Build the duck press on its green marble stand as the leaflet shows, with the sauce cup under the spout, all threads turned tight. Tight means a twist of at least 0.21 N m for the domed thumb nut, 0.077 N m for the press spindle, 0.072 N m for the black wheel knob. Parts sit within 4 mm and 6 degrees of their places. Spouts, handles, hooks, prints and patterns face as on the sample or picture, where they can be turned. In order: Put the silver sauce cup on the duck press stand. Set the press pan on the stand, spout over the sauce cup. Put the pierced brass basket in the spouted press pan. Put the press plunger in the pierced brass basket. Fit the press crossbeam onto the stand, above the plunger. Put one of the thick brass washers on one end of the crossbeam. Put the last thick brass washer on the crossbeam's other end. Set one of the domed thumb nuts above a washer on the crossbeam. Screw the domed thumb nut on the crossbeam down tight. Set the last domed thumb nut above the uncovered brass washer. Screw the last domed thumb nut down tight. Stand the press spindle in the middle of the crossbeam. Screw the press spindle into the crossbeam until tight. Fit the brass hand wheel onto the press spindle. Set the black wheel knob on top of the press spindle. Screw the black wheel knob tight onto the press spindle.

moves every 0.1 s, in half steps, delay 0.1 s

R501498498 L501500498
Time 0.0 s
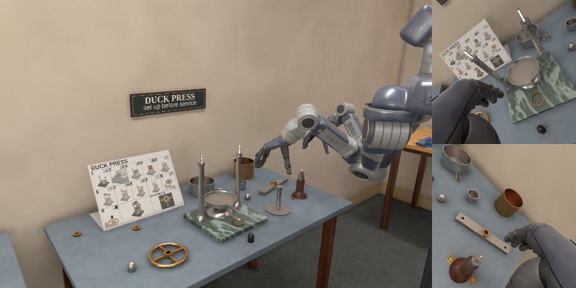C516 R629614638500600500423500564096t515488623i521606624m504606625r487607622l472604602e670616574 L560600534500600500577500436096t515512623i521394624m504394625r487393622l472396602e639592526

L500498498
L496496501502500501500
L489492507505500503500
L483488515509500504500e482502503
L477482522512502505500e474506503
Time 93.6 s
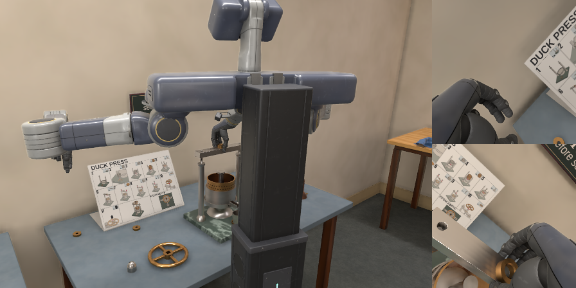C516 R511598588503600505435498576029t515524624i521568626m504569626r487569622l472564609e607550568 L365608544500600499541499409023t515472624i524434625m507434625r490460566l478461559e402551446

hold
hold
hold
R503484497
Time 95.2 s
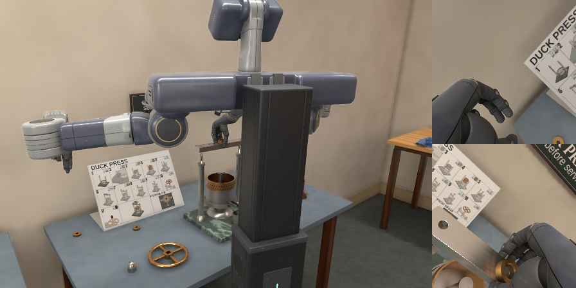C516 R511593587503600506435497576029t515524624i521568626m504569626r487568622l472564609e606547569 L365608544500600499541500409023t515472624i524434625m507434625r490460566l478461559e402551446

R503492497
hold
Rm501485493
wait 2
R501494498501498498500
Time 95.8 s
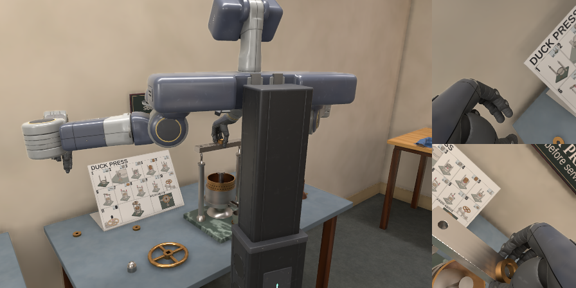C516 R511593587503600506435497576029t515524624i521568626m504568626r487568622l472564609e607547569 L365608544500600499541500409023t515472624i524434625m507434625r490460566l478461559e402551446

R500498498502496493500
R500502498
R501502496501498498500
R503502495
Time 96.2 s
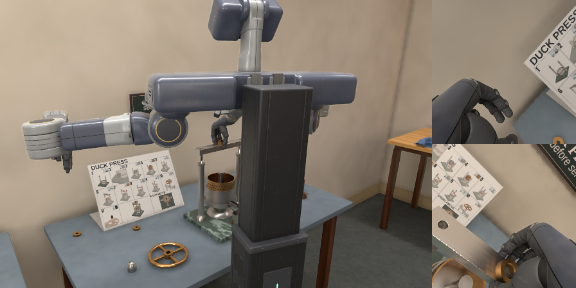C516 R511595588506600507434498575029t516524624i521568626m504568626r487568622l472564609e605547569 L365608544500600499541500409023t515472624i524434625m507434625r490460566l478461559e402551446

R503502495
R503502497500500500500
R501502498
R501502498e496502501
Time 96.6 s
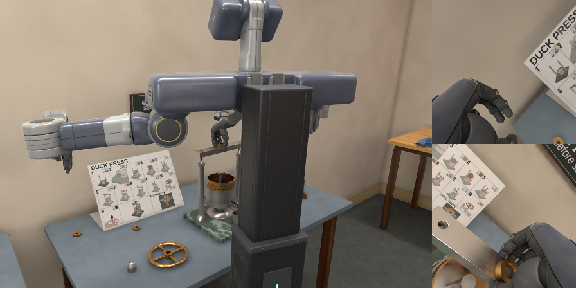C516 R511597587506600507433499575029t516524624i521568626m504568626r487568622l472564609e605548569 L365608544500600499541500409023t515472624i524434625m507434625r490460566l478461559e402551446

R501502496e496502501
R501502496e500500502
R503504497e496502501
R503502497e498504500
